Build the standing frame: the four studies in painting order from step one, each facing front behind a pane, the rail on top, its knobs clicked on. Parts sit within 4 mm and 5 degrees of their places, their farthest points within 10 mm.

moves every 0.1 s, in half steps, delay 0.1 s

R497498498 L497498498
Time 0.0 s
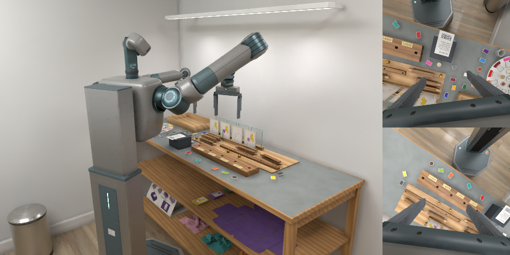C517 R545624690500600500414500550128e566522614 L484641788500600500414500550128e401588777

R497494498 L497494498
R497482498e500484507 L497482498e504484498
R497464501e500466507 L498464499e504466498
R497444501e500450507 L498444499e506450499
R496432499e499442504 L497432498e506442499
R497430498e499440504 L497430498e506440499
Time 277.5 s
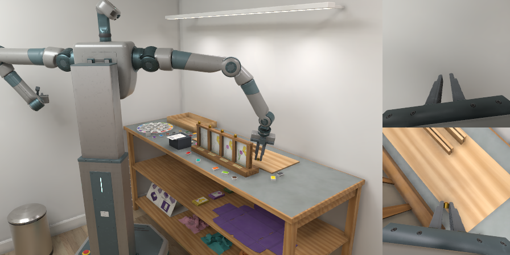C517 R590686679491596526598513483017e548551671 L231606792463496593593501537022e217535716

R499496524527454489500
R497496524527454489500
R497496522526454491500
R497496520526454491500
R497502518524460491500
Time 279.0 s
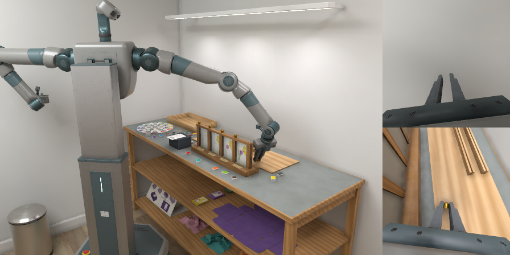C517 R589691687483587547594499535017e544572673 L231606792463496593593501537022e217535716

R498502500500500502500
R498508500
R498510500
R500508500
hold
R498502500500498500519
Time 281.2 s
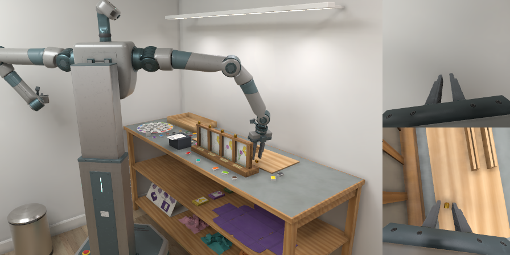C517 R588688687493598517594501535036e548550672 L231607792463496593593501537022e217535716

R502494496469500487500
R502494496469500487500
R502494496467500486500
R502494496465500486500
R504494496463500484500
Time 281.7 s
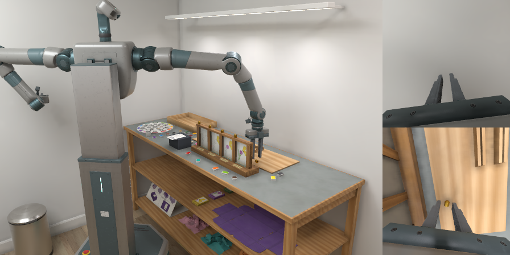C517 R589687687501600496593501536036e548547671 L231606792463496593593501537022e217535716

R504492494459500482500
R506490494455500482500
R506488494453500480500
R504488496453500480500
R504486496453500480500
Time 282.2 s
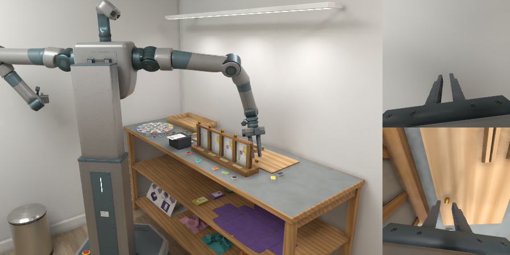C517 R589685686511594468594501535036e548550675 L231607792463496593593501537022e217535716

R502484498453500480500
R502482500453500480500e495552570
R500482502457500482500
R500484504461498484500
R498486502470498489500
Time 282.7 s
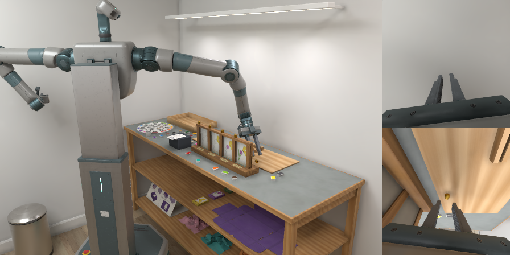C517 R590683686522578441594500535036e548559686 L231607792463496593593501537022e217535716

hold
hold
hold
hold
hold
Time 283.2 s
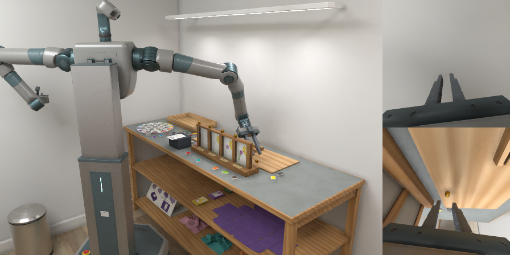C517 R589682687525571434593500536036e547563692 L231606792463496593593501537022e217535716

R500502500
R500516500
R500532500
R498542500
R500544500
R498540500
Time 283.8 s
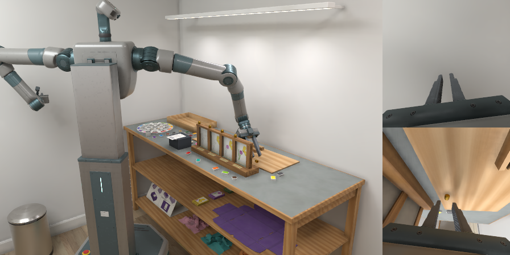C517 R589685687525571434593500536036e546566694 L231607792463496593593501537022e217535716

R500532498
R498522500
R500510498
hold
hold
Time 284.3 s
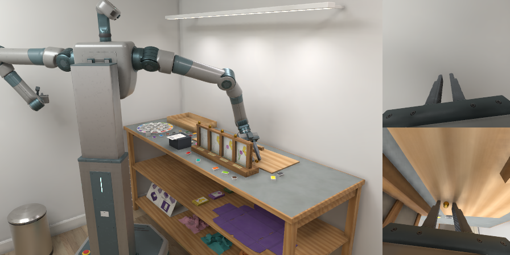C517 R589692687525571434593500536036e544572697 L231607792463496593593501537022e217535716

R500498498500500500464
hold
hold
hold
R498494498
R498478498
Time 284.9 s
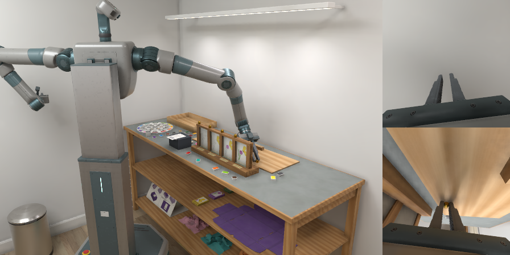C517 R589692687525571434593500536017e544572697 L231607792463496593593501537022e217535716

R498454498502500500500
R496430492506502500500
R493412484512502505500
R491410478524502509500
R487416473533500514500
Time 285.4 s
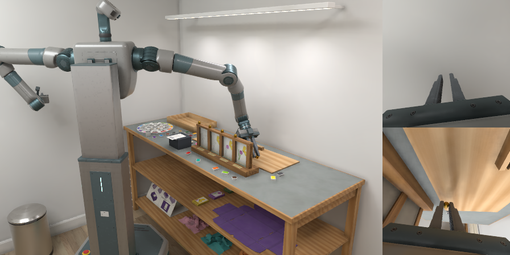C517 R589683686525572436593500536017e547563691 L231607792463496593593501537022e217535716

R485424471541500516500
R483428473547500518500
R483432475549502520500
R483434477549502520500e474406375
R485436479549500518500
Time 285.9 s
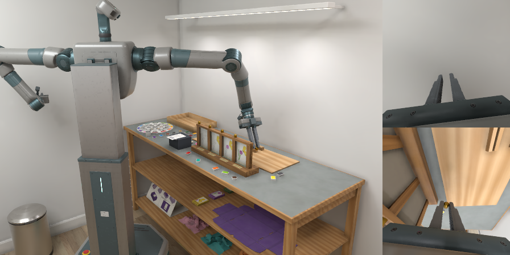C517 R587668681517589457593500536017e548541667 L231606792463496593593501537022e217535716

R485438479549500518500
R485438481549500518500
R485438481549500518500
R485438483549500518500
R485438481547500518500e441492385
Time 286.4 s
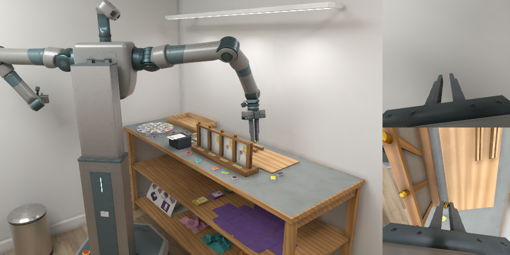C517 R584656678505599488593500536017e540527644 L231606792463496593593501537022e217535716

R485442481549500518500
R485448481549500518500
R483454479549500518500
R481458475547500518500
R478460465547500518500
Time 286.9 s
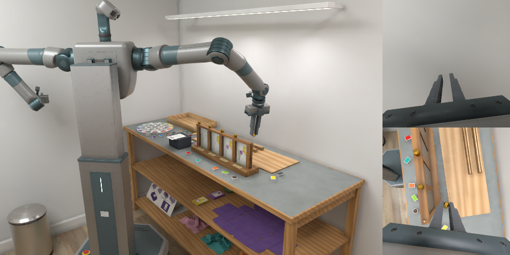C517 R581645674493598520594500535017e529529623 L231606792463496593593501537022e217535716

R476464453549500518500
R473470441549500520500
R471478433549500518500
R469486429545500518500
R471492431541500516500
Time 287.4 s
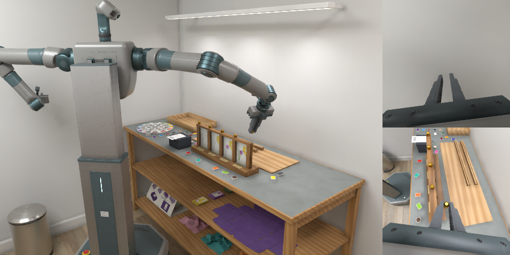C517 R577638665481584550594500535017e517543609 L231606792463496593593501537022e217535716

R476502445530498511500
R486514463520498507500
R491526482
R496530492
R498524498
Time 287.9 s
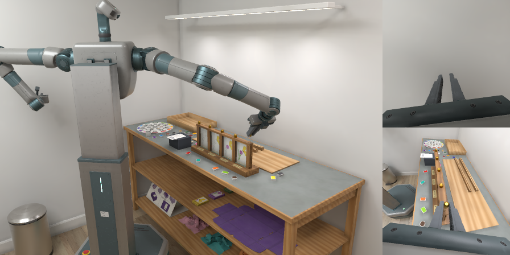C517 R573639654475571566593500536017e513556606 L231606791463496593593501537022e217535716

hold
hold
hold
hold
R500502500
R502506498
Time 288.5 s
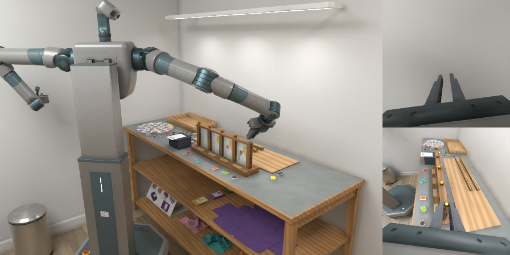C517 R573643654475571566593500536017e513558607 L231606791463496593593501537022e217535716

R502510498
R502514498
R500514500
R500514500
R498514502
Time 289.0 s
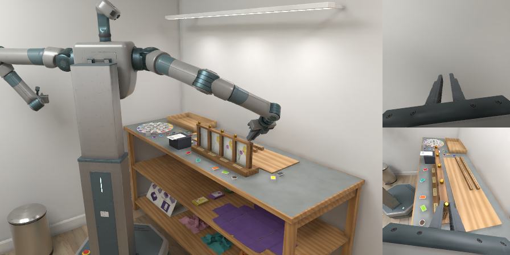C517 R573645653475571566593500536017e514560607 L231606791463496593593501537022e217535716

R500514500
R500514502
R500514500
R498514500
R498514500
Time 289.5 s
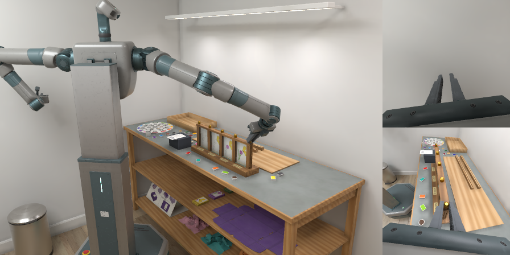C517 R573648654475570566593500536017e514562608 L231606791463496593593501537022e217535716

R498520498
R498524498
R500528496
R500532496
R500530496494500500500
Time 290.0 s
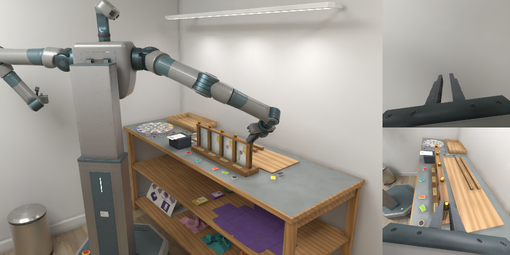C517 R572648654475569568593499536017e514564609 L230607792463496593593500537022e217535716

hold
R504504500498500500500
R504504500496500500500
hold
hold
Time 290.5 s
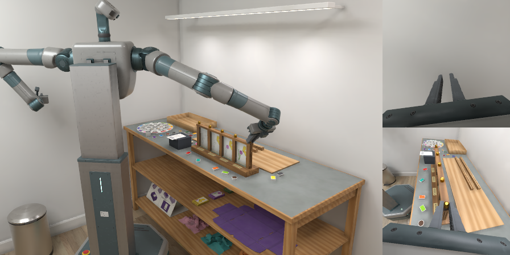C517 R573648654475569568593499535017e514565609 L230607792463496593593501537022e217535716

hold
hold
R500504500496500500500
R500504500496500500519
hold
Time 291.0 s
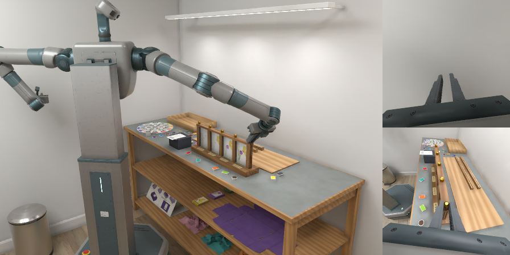C517 R573648654475570567593500535017e514564609 L230607792463496593593501537022e217535716

hold
hold
R500502500
R500486500
R496468498
R478444491498504500500
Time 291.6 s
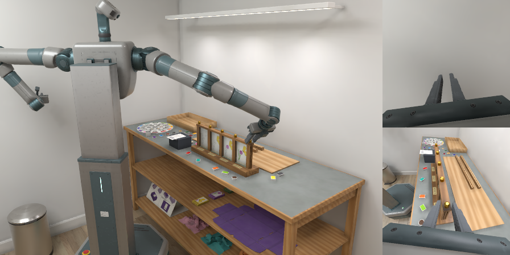C517 R573648653475570566593500536036e514563609 L231606792463496593593501537022e217535716

R453430480500510500534
R425430467500520500500
R408438458500528500500e382416407
R404450458502530500500e397386423
R410458462502530500500e430348457
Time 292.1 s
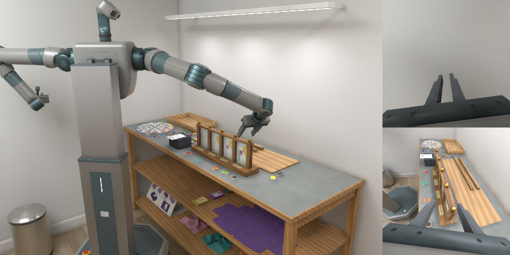C517 R564637649480571567596500528070e502551596 L231606792463496593593501537022e217535716

R416462464502528500500e468326491
R416464462500528500500e485320513
R416466458500528500500e497338528
R428470463500522500500e499372530
R445476470500516500500e503414526
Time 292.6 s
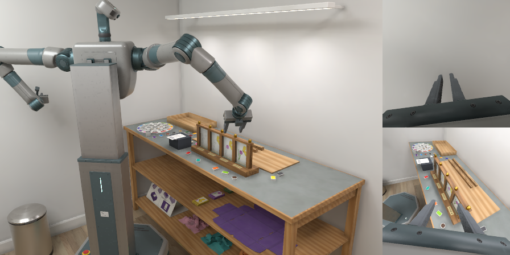C517 R546630642494571571600499509070e493520593 L231606791463496593593501537022e217535716

R469486483
R486494493500504502500
hold
R500500502
hold
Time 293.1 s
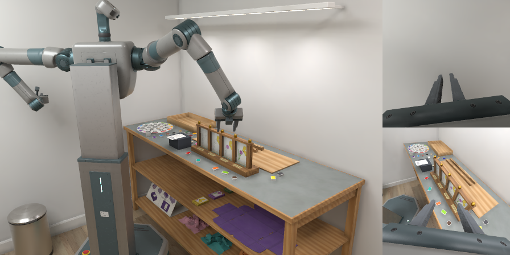C517 R539627638499571571600500501070e493508596 L230606791463496593593501537022e217535716

hold
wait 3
R502500504
hold
hold
R500500502
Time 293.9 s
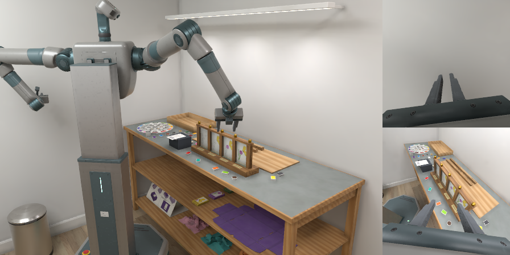C517 R539627638499571571600500501070e493509596 L231606791463496593593501537022e217535716

hold
hold
hold
hold
hold
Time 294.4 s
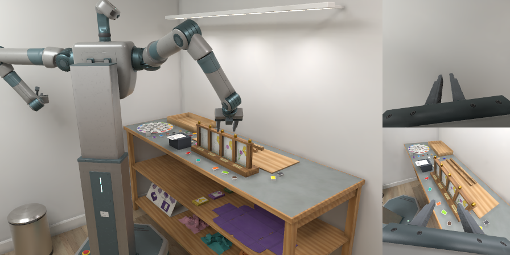C517 R539627638499571571600500501070e493509596 L230606791463496593593501537022e217535716

hold
hold
hold
hold
hold
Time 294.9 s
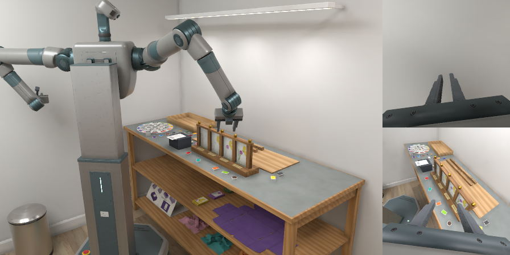C517 R539627638499571571600500501070e493509596 L231606791463496593593501537022e217535716

done
